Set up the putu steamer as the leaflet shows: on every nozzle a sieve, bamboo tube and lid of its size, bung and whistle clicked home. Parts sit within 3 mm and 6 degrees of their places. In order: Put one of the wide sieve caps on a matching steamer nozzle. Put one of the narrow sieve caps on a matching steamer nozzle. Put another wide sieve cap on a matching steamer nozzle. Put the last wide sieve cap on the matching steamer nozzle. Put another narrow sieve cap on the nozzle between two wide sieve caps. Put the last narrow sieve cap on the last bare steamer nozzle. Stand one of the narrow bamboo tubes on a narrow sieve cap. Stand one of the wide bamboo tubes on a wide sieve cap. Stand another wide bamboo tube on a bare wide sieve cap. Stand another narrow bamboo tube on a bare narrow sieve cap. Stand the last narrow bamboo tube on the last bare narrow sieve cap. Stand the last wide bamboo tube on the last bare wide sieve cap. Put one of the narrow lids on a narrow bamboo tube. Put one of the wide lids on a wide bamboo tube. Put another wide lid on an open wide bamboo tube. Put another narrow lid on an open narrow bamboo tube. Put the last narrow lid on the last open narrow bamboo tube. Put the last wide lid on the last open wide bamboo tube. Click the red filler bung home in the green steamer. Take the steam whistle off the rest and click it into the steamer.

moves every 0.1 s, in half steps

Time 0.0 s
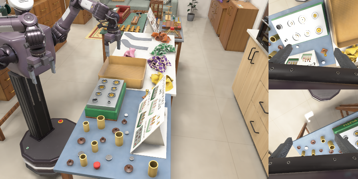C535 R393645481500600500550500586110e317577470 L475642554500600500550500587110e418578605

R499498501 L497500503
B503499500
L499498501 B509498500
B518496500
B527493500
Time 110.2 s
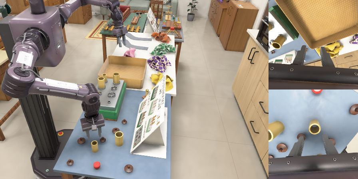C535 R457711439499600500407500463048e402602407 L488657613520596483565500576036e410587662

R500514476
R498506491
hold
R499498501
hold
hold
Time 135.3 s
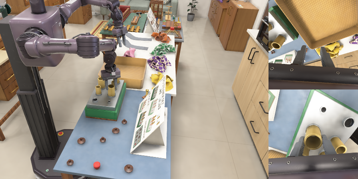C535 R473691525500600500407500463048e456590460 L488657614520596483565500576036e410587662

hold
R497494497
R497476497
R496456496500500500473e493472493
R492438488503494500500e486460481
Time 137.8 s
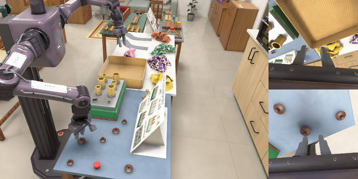C535 R437707436482598512447500415028e389604405 L488657613520596483565500576036e410587662

R464540414501482504500
R468536421501484504500
R473532433501486504500
R480528453501490501500
R486520472500494500500
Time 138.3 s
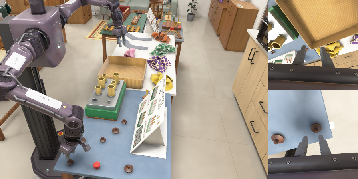C535 R429717416477597511459501409028e387604405 L488657613520596483565500576036e410587662

R492510488
hold
R499498501
hold
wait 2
R500498503
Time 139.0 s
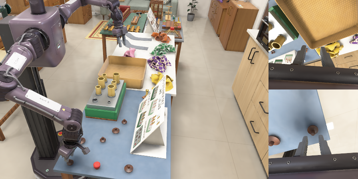C535 R428719415477597511460500408028e388605405 L488657613520596483565500576036e410587662

R498498504
R498498504
hold
hold
R499512499
R499526499
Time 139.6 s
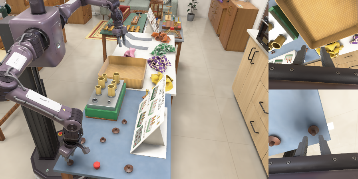C535 R429720415477597511460500408028e389604405 L488657613520596483565500576036e410587662

R497528500
R497522500
R497514500
R499508501
hold
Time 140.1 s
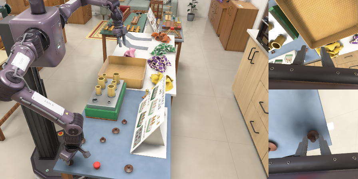C535 R429726415476597511460500408028e393605406 L488657613520597483565500576036e410587662

hold
R499498501500500500482
hold
hold
hold
hold
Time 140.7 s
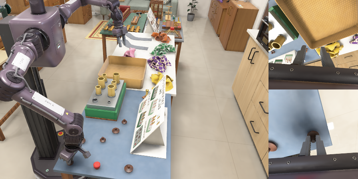C535 R429726415476597511460500408013e393605406 L488657613520596483565500576036e410587662

hold
R499496501500500500495
R501482510
R503468524
R505458551500502500504
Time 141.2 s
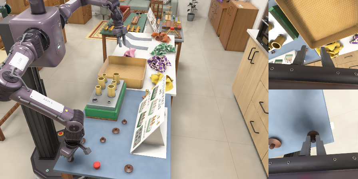C535 R429721418477597511459500409012e391604406 L488657613520597483565500576036e410587662

R512454577500504500500
R515454593499504501500
R516456600500504500500
R518458602500506500500
R516460600e543502507 Le504500499
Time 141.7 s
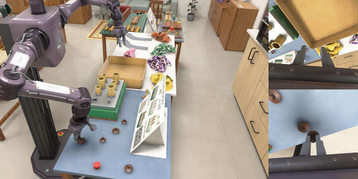C535 R434709445477597511455500411013e394604406 L488657613520597483565500576036e410587662

R516460600501504501500
R515460602501506501500
R518458602501506499500
R516460600500504500500e578490525
R516460600501504501500e586486531
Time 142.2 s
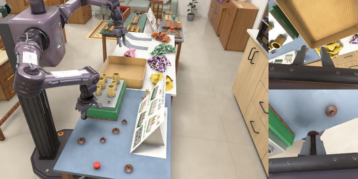C535 R440698472478597512452500412013e411603410 L488657613520596483565500576036e410587662

R516460600501506501500
R515460599500506500500
R516458600501504499500
R516460600501504499500e580482560
R516460600500506500500e579474569
